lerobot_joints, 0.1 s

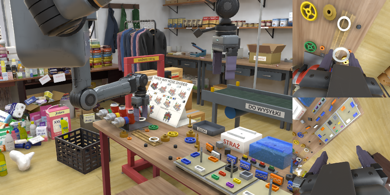R joints 115 15 -113 86 -75 26 160, 529 -78 453, 0 0 -100, 0 -100 0, 94. L joints -4 -4 41 105 0 -99 -91, 312 477 124, 0 -1 -100, -77 -63 0, 52. Torso joints 657. Base. Camera 160 -923 606, 13 96 -25, 99 -13 -2
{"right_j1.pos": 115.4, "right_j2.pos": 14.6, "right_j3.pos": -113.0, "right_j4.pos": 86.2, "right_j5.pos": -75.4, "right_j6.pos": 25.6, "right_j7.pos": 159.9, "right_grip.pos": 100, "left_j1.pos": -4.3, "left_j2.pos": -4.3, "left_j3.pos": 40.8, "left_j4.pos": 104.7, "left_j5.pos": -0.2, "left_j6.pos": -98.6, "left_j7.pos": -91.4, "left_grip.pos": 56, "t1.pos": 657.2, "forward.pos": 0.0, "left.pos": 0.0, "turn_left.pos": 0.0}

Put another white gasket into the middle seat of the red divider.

{"right_j1.pos": 115.4, "right_j2.pos": 14.5, "right_j3.pos": -113.1, "right_j4.pos": 86.2, "right_j5.pos": -75.5, "right_j6.pos": 25.6, "right_j7.pos": 159.9, "right_grip.pos": 100, "left_j1.pos": -1.4, "left_j2.pos": -1.1, "left_j3.pos": 48.2, "left_j4.pos": 102.6, "left_j5.pos": 1.4, "left_j6.pos": -100.9, "left_j7.pos": -91.7, "left_grip.pos": 45, "t1.pos": 657.2, "forward.pos": 0.1, "left.pos": 0.0, "turn_left.pos": 0.0}
